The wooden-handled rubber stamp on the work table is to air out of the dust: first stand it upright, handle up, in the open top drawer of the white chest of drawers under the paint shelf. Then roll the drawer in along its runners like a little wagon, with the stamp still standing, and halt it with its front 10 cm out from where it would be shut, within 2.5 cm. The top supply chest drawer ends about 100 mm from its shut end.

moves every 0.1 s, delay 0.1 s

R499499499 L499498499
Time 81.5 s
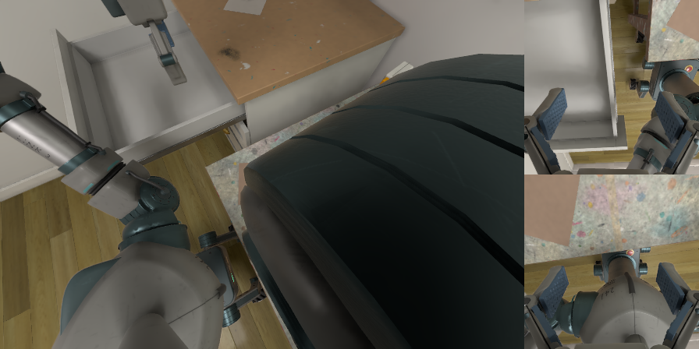C569 R510569255500600500538500408096e542551192 L458561335499600501538501408096e388539311 E568569

R500499499 L500499499
hold
Re502500500 Le501496503
hold
R499499498e502497498 Le500492504
Re502497498 Le499491505
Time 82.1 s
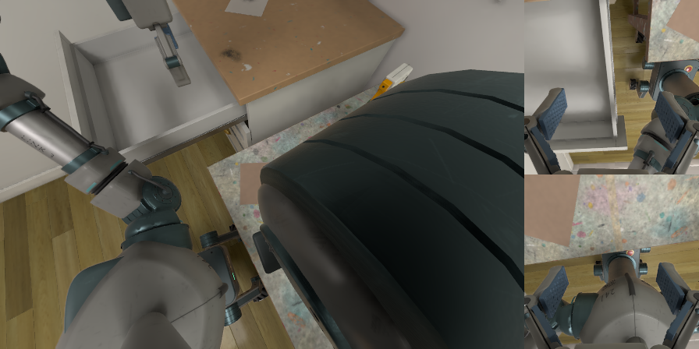C569 R511570256500600500538500408096e544552193 L459563336499600501538501408096e389540312 E568569

Re501495498 Le498489505
R499500499e502496498 Le499489506
Re501494497 L500500499e498487506
Re501493496 Le498486506
Re501492496 Le498485506
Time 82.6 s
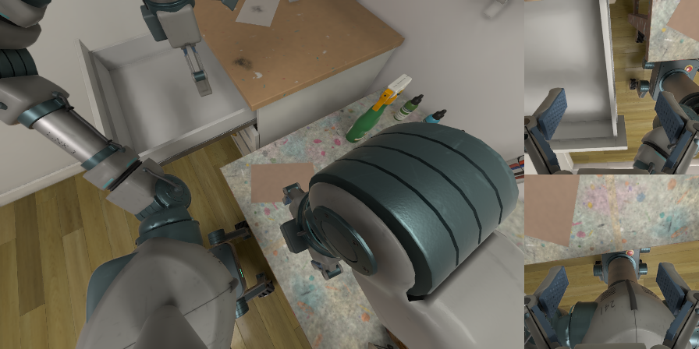C569 R519581259500600500538500408096e552558194 L467573339499600500538501408096e394544317 E568569

Re501492496 Le498484507
Re500491496 Le498483507
Re500491496 Le498483508
Re500490496 Le498482508
Re499489496 L500498499e499481508
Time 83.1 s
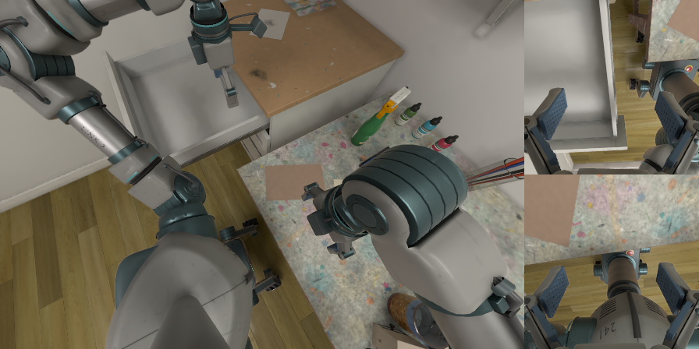C569 R531594264500600500538500408096e564566196 L479587344499600500538501408096e403550324 E568569

Re499489496 L500498498e499482508
Re499490496 Le499483508
Re499490497 Le500483508
Re499489497 Le500483508
Re498489497 Le500483508
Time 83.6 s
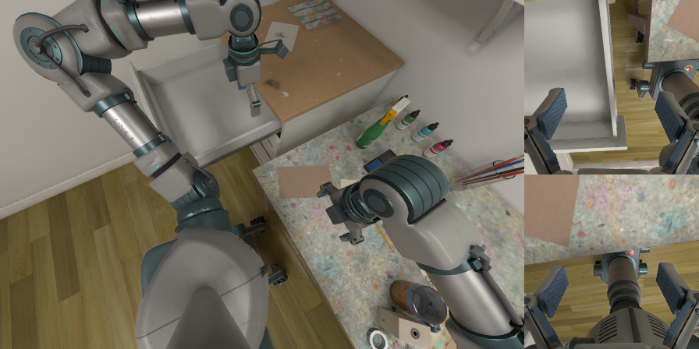C569 R544609269500600500538500408096e575574198 L492601349499600500538501408096e414554332 E568569

Re498489497 Le501483508
Re498489497 Le501483508
Re498489498 Le501483509
Re498488498 Le502483509
Re498488498 L500497499e502483508
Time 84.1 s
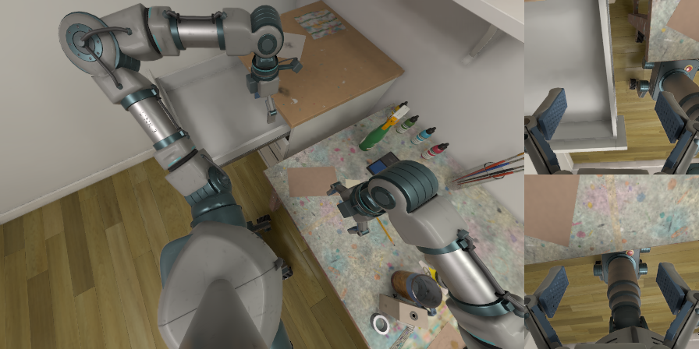C569 R555622274500600500538500408096e586581201 L503615354499600500538501407096e424558340 E568569

Re498489498 Le502484508
R500498498e498489499 Le502484508
Re498489499 Le502484508
R499497499e498490500 L499497498e503486508
Re498492500 Le503489507
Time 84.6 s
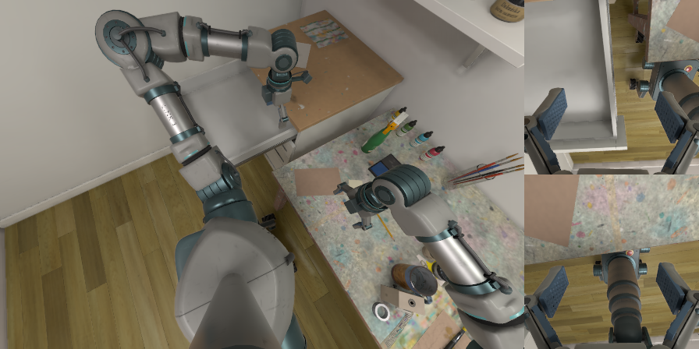C569 R565634277500600500538500408096e594586203 L513627358499600500538501407096e434562347 E568569

Re499493500 Le503492505
Re499495500 Le502493504
Re499495500 Le502494504
hold
Re499498501 Le502497503
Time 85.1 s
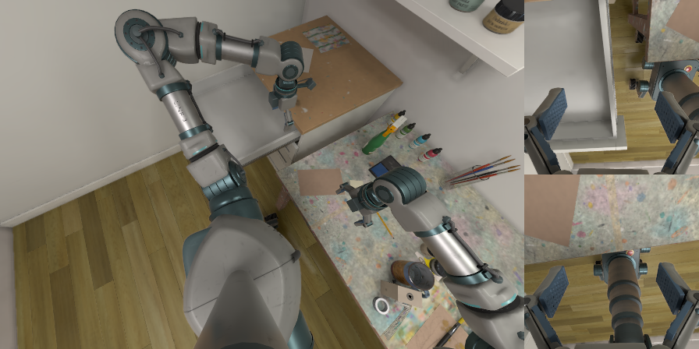C569 R570641279500600500538500408096e598589205 L518634360499600500538501407096e439563351 E568569

L500497499
hold
R499498498
hold
hold
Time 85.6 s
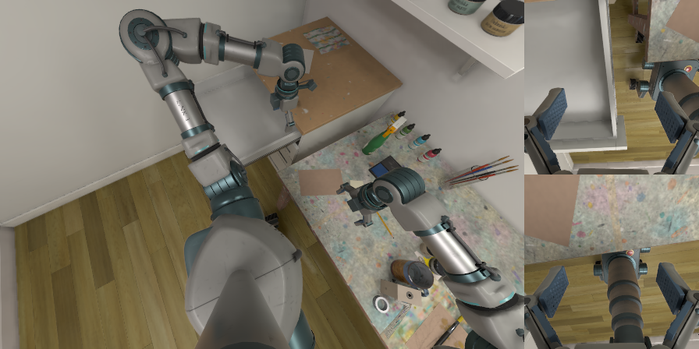C569 R570642280500600500538500408096e599590205 L519635360499600500538501407096e440564352 E568569

hold
E491497
L499498499500499500500 E467490
E434480
L499498498 E400470
E376463
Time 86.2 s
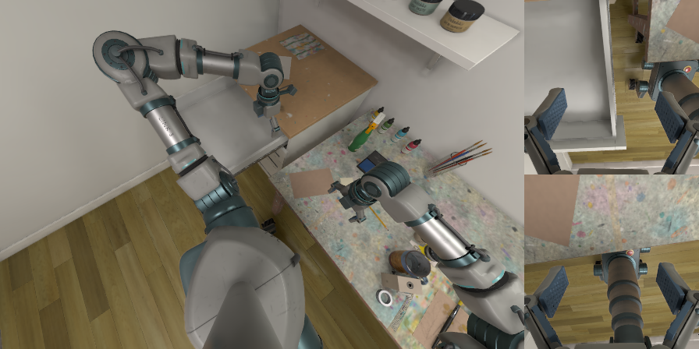C566 R563643290500600500553500415096e603590220 L499635361499600500553501415096e423564340 E558566

E365459
E369461
E388466
E421476
hold
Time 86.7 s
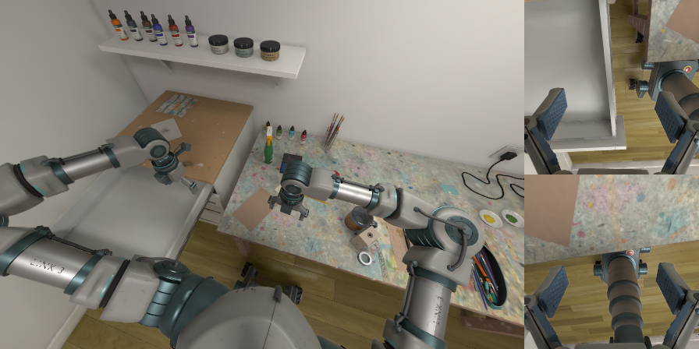C555 R518645314500600500594500466096e593593284 L424638330499600500594501466096e377567267 E520554

hold
hold
hold
hold
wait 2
R507501504502499500500
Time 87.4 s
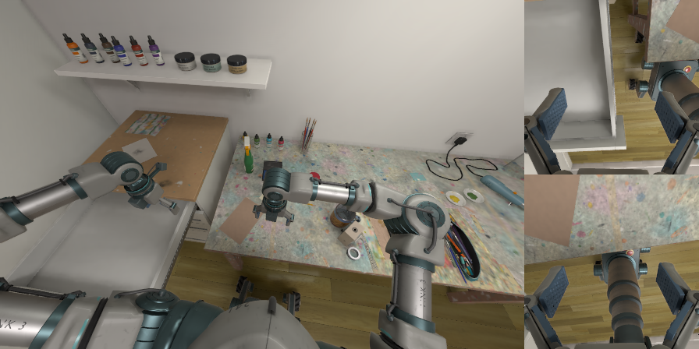C553 R510646315500600500597500476096e587593293 L415638321499600499597501476096e375567254 E514553

R514504511504497500500
R524508519505494500500
R531511526507492500500
R534514532509491500500 L501498499
R534516535510490500500
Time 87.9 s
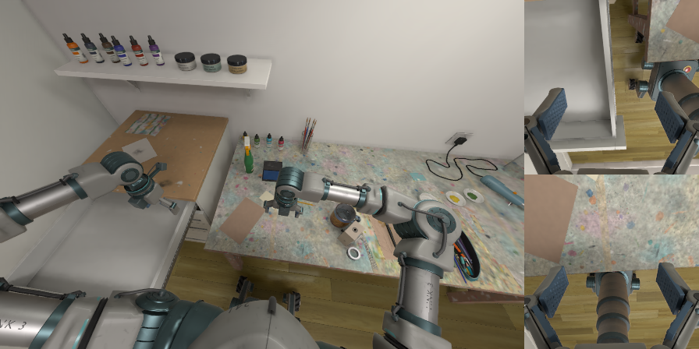C553 R521650325500600509599502485096e594597291 L415638321499600499597501476096e375567254 E514553

R531517538510490500500e519513492
R529518540510490500493e514513494
R525519541510490500500e509515497
R522520542510490500486e506517499
R519521544510490500500e501519502
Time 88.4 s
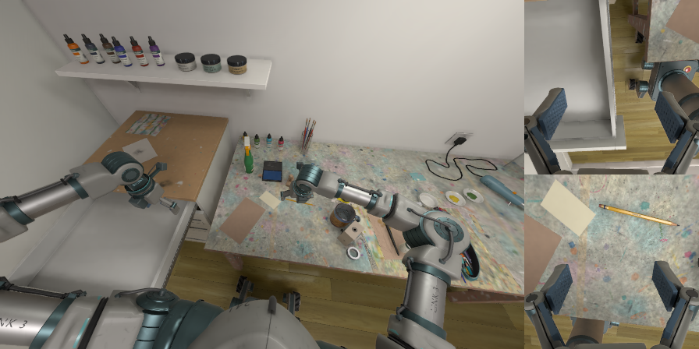C553 R536661346496597525600503504087e604605287 L414639322499600500597501476096e374567254 E514553

R516521544510490500491e500519502
R512519542510491500500e495519505
R509518537509492500497e493517506
R505512528507494501500
R502507518505496500500
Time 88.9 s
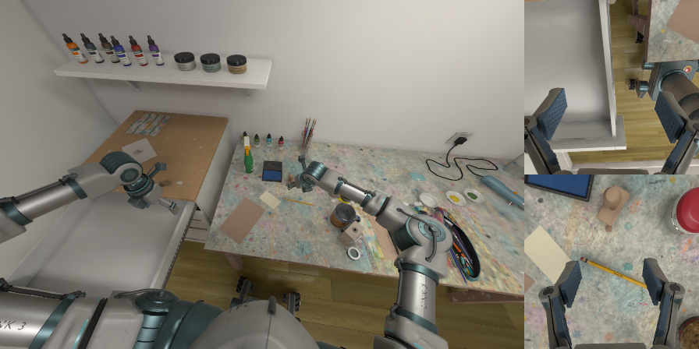C553 R543672368491592538598501521070e603613288 L414638321499600499597501476096e374567253 E514553

R500502508
hold
R500498499501500501500
hold
hold
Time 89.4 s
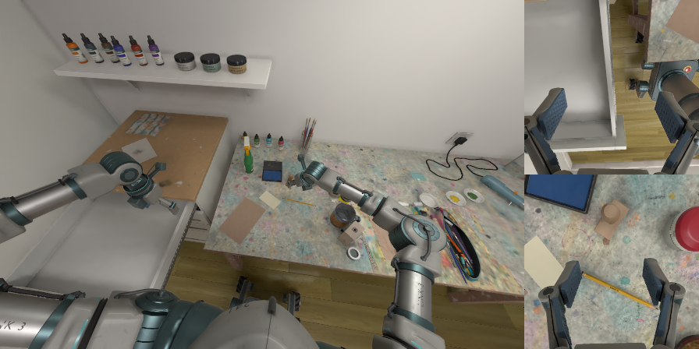C553 R543674371490591541597500524070e602616289 L414638321499600499597501476096e374567253 E514553

hold
hold
R501498498
R501497498
R501497498
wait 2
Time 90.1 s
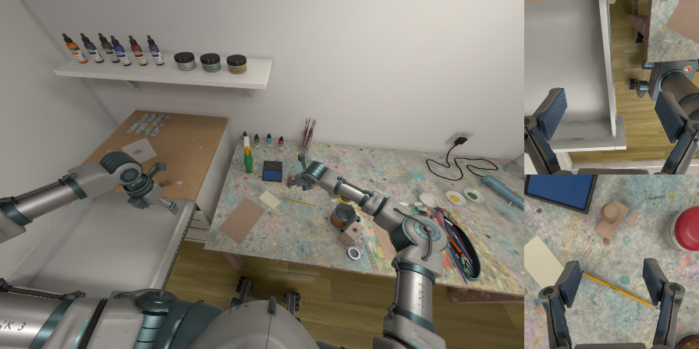C553 R543673371489591541597500524070e602616289 L414638321499600499597501476096e374567253 E514553

R499502505500500500496
R497507512500500500488
R495512520
R494515525501500500493
R495516523
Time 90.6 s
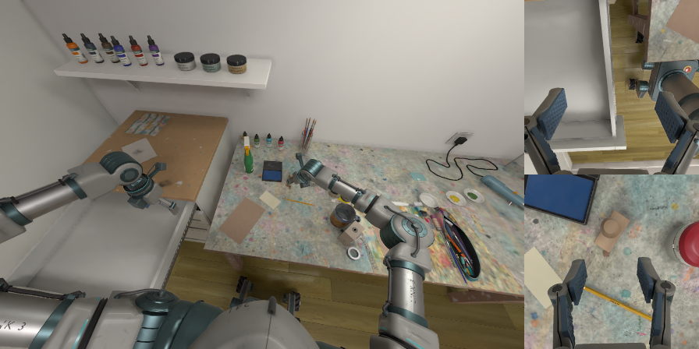C553 R541677378489591541597501524056e597618292 L414638321499600499597501476096e374567253 E514553

R496514519
R497512515
R497510513
R497509511
R498507508
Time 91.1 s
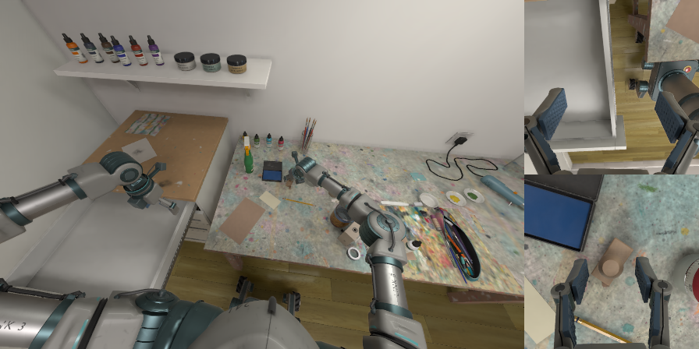C553 R539685387490591541597500524054e587624296 L414638321499600499597501476096e374567253 E514553

R499503503
R501500500
hold
R501498498500500500460
R500498498500500500460
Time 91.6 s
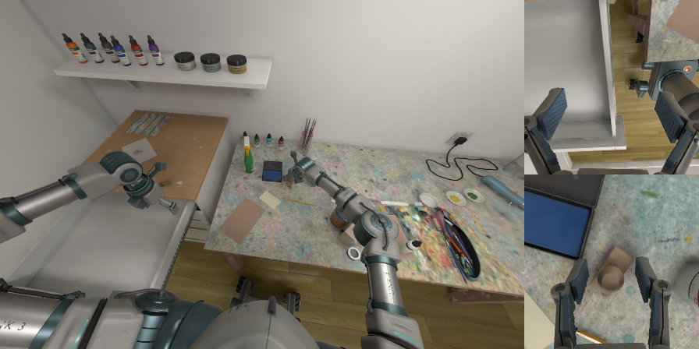C553 R539687389490590541597500524054e583626297 L414638321499600499597501476096e374567253 E514553

R500498499500500500460
R500498499500500500460
R501498498500500500472
R501498498
R501497499e496497500
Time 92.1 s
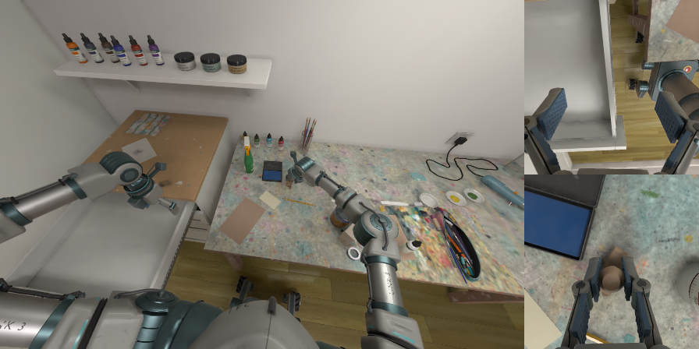C553 R539687389490591541597500524022e583626297 L414638321499600499597501476096e374567253 E514553

R500489499
R500479498
R498467493
R495457488
R490456477e512475496
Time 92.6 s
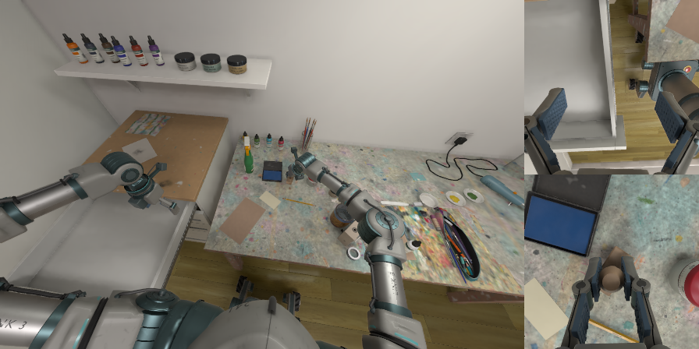C553 R538678388490590541597500524022e585621297 L415638321499600499597501476096e374567253 E514553

R485462466e515476494
R482471457e515479493
R479478453
R477481452
R477483452
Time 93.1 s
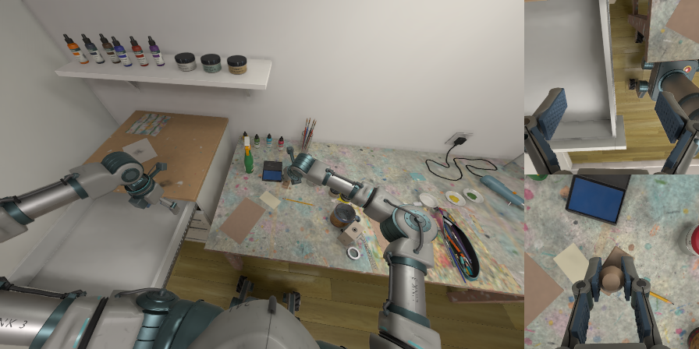C553 R529662369490590542597500524022e594609293 L415639322499600499597501476096e374567254 E514553

R478483452
R478483452e499484498
R478483454
R480485459
R485488469499500500500
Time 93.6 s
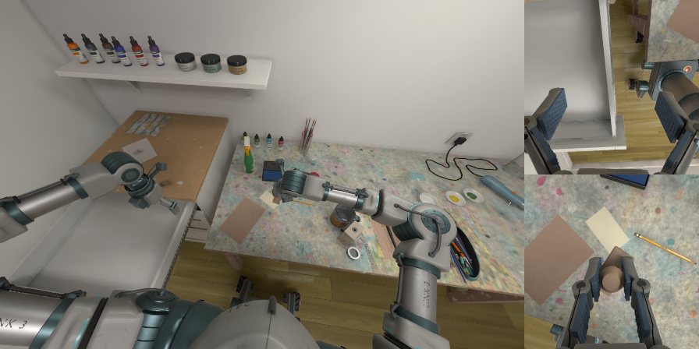C553 R517653345490590542597500524022e596602291 L415638321499600499597501476096e374567254 E514553

R491493480
R496496490
hold
hold
hold
B500500502
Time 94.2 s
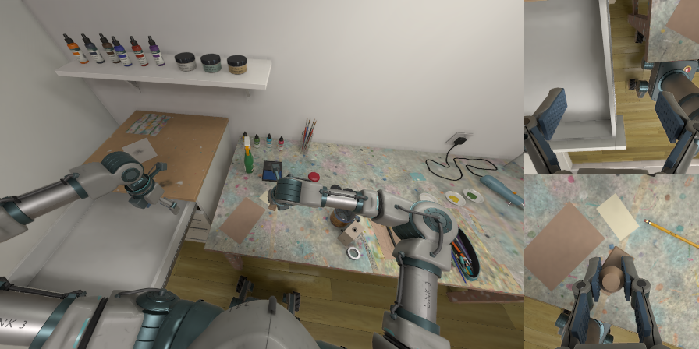C553 R513650338490590541597500524022e595599291 L415638322499600499597501476096e375567254 E514553

B500500510
B500500520
R500498498 B500500531
B500500541
B500500550
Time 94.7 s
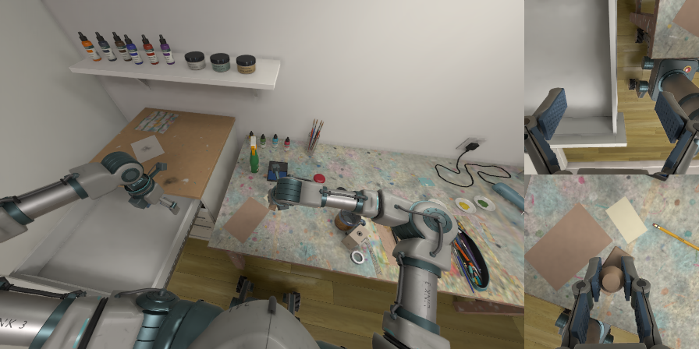C553 R513650338490590541597500524022e595599291 L414638321499600499597501476096e374567254 E514553

B500500558
B500500565
B500500571
B500500576
B500500579
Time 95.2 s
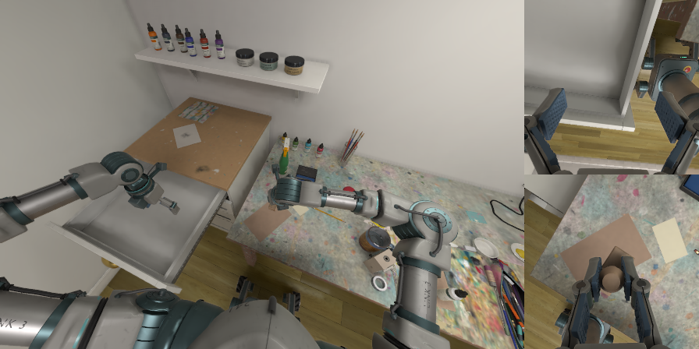C553 R513650338490591541597500524022e595599291 L414638321499600500597501476096e374567254 E514553

B500500581
B500500581
B500500579
B500500576
B500500572
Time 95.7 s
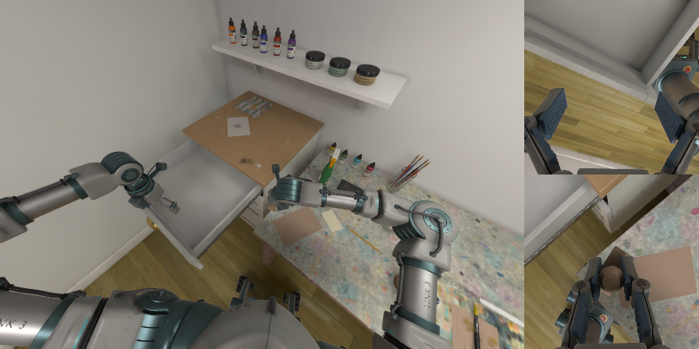C553 R513650338490591541597500524022e595599291 L415639321499600500597500476096e375567254 E514553

B500500566
B500500558
B500500550
B500500542
B500500532
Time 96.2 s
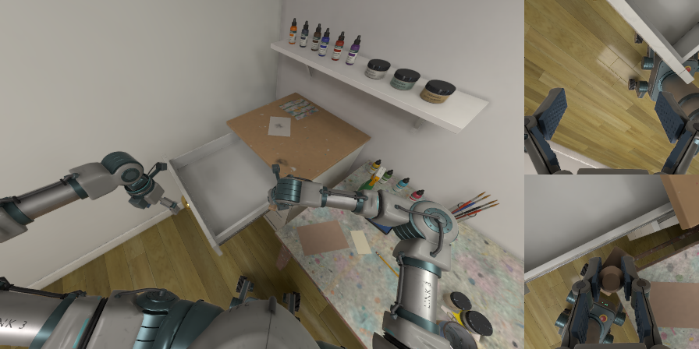C553 R513650338490591541597500524022e596599291 L415639321499600500597500476096e375567254 E514553

B500500521
B500500510
hold
hold
hold
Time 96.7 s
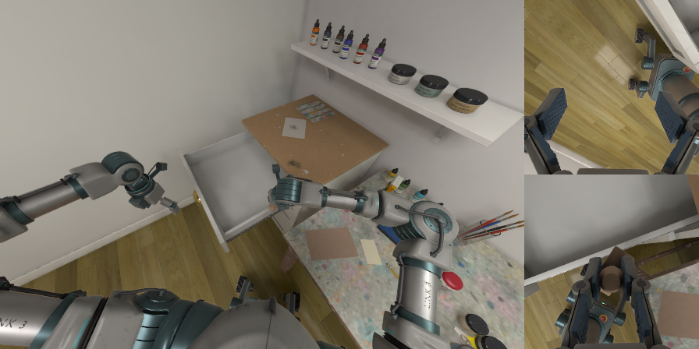C553 R513650338490590541597500524022e596599291 L415639321499600500597501476096e375567254 E514553

hold
R492500501500499500500 L501504500502502499494
R483501504500498500500 L503511502505503498484
R471503508500496500500 L503518504507505496500
R461505511501494500500 L504523506508507495484
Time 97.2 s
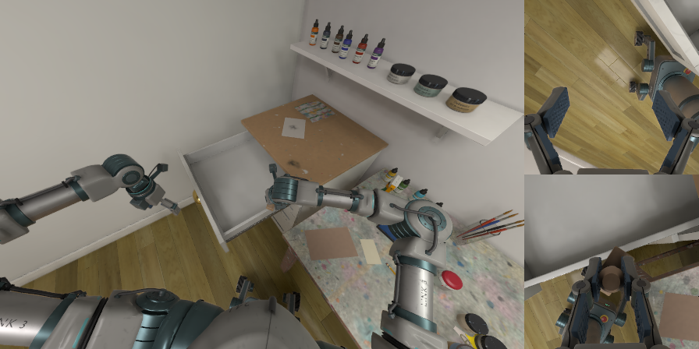C553 R510651339489591541597500525022e592600293 L415641322500600503596500474085e373569254 E514553

R454506512501493500500 L505525507509507495500
R452507513500493500500e456505513 L505525506510507495485
R454512513500494500500 L506524506510507495500
R458518511501494501500 L506523506510507495486
R468527508501496501500 L506524506510507495500
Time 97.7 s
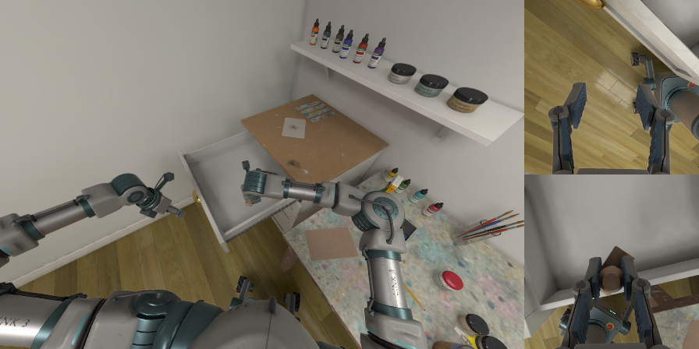C553 R486655346485591539593500536022e571603300 L417655326511598518592497461058e368578252 E514553

R480534505 L506524506510507494487
R491538502 L506524506510507494500
R498540500e493521501 L506523506510507495486
R501538499 L506523506510507496500
R501533499501499500500 L505524506510507495486
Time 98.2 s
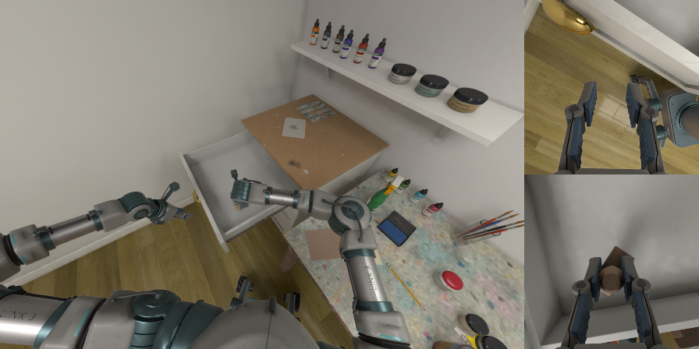C553 R476674349484591538592500539022e561614302 L420669330524591532585496448029e366584253 E514553

R501524498 L505525506510507495500
R501515499 L505524507510507495490
R501509499 L505523506509507495500
R501507498 L505522505509507495493
R501503498 L504517504507505497500
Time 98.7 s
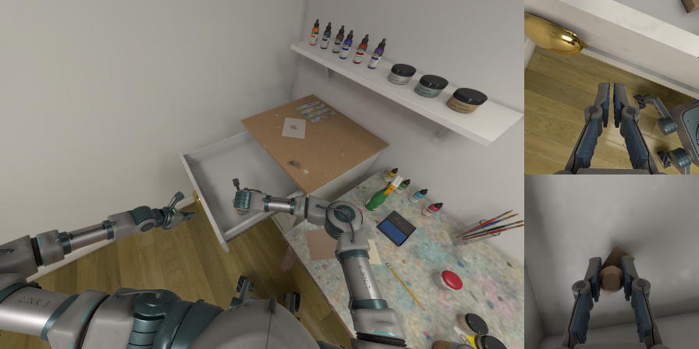C553 R476687349483591539592500540022e560621302 L423683334538582543577498436004e363592258 E514553

L503511503505503498500
L502505501
hold
L501499499500500500500
hold
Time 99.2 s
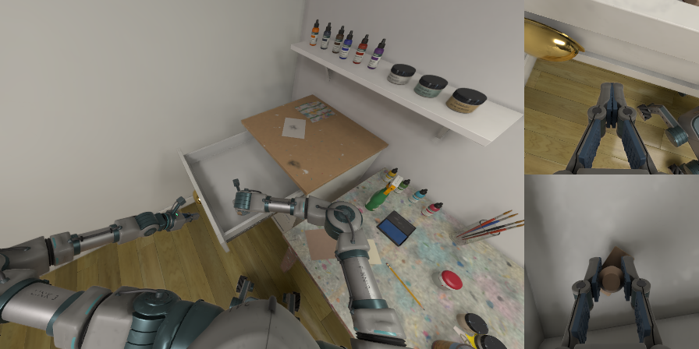C553 R476688350483590539592500540022e560622302 L424689336544577547573500432000e362597260 E514553

hold
L502498498
hold
R501498499500500500500
hold
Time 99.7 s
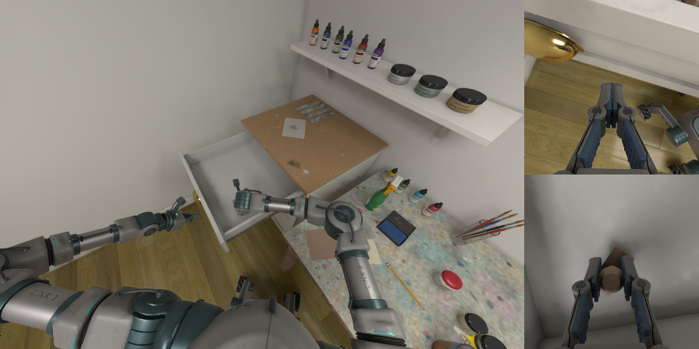C553 R476688350483590539592500540022e560622302 L424689336544577547573500432000e362597260 E514553

hold
hold
R501499499500500500536
hold
hold
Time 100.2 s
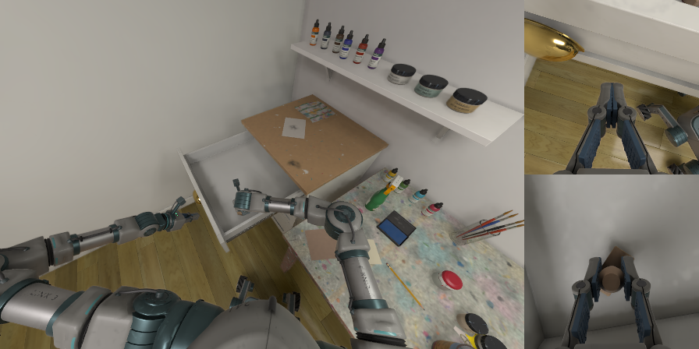C553 R476688350483590539592500540024e560622302 L424689335544577547573500432000e362597260 E514553

R500498498
R500497498
R500490498 L505499501
R501481498 L510499504
R501467499 L513499506
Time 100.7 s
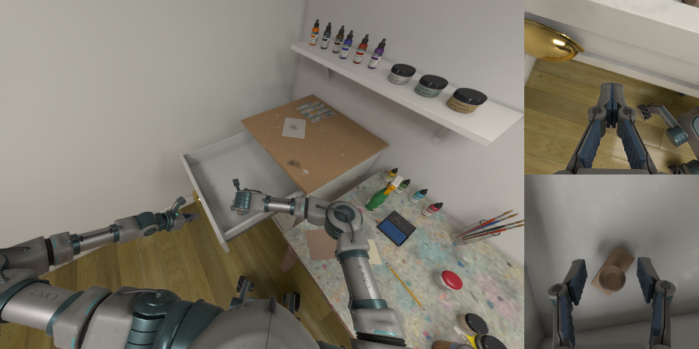C553 R476686349483590539592500540058e560621302 L424689336544577547573500432000e362598260 E514553

R502454499 L515499507
R506448493499500500500e505471499 L516499508
R512449486499500500511e513469497 L517499508
R521458477 L520499510
R530469468500500500516 L527498514
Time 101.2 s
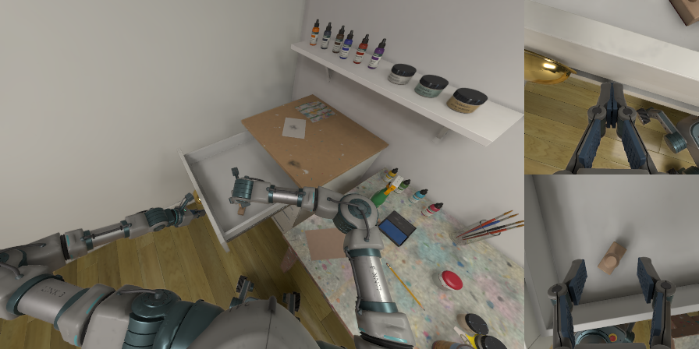C553 R479664347483591539592500540062e565608301 L431690340544577547573500432000e362606264 E514553

R536481462 L533498517
R539489460499500500510 L537497519
R539494459499500499500 L538497520
R539495458499500499508e535492486 L538497521
R537495460 L537498520
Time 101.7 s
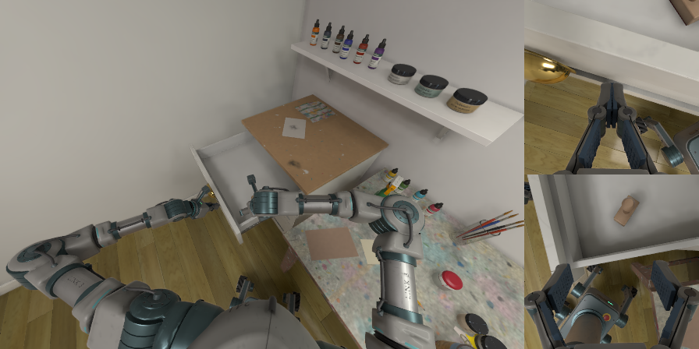C553 R496654328483590539592500540086e585602296 L447690350543577547573500432000e365624276 E514553

R535495462499500500503 L537498520
R527497470 L537498520
R519497480 L537497521
R510498489 L536497521
R504499495 L535498520
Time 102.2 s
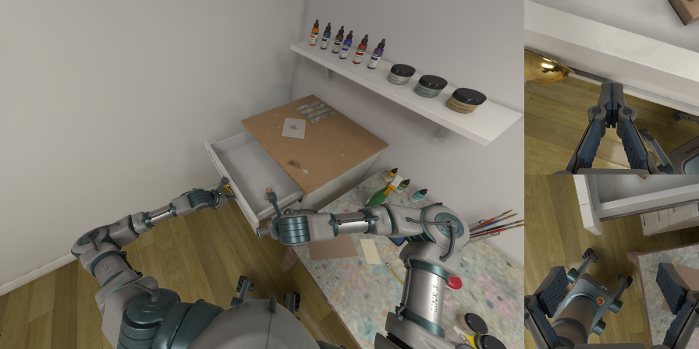C553 R511652311483590539592500540096e601600289 L465690361543577547573500432000e376643291 E514553

L533498518e528516525
L531498517
L528497516
L526497515
L524498513
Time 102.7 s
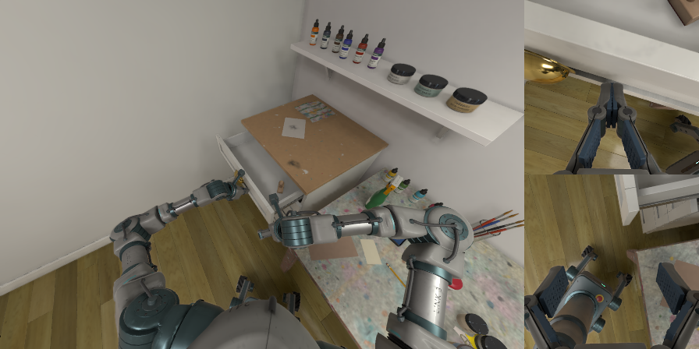C553 R512652310483591539592500540096e601599288 L481690371543577547573500432000e390651303 E514553

L522498511
L520498510
L518498509
L515498508
L513498507
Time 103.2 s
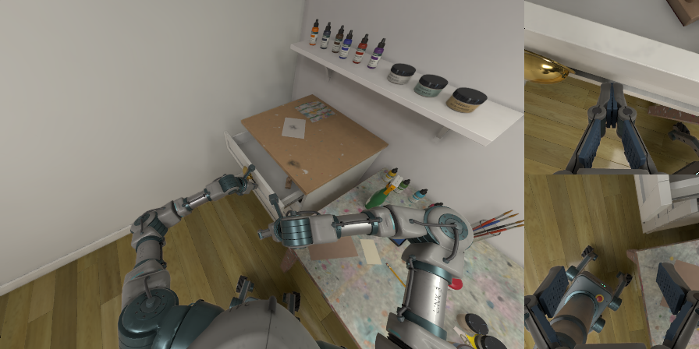C553 R512652310483591538592500540096e601599288 L491690378544577547573500432000e401654310 E514553

L511498505
L509498504
L506498502
hold
hold
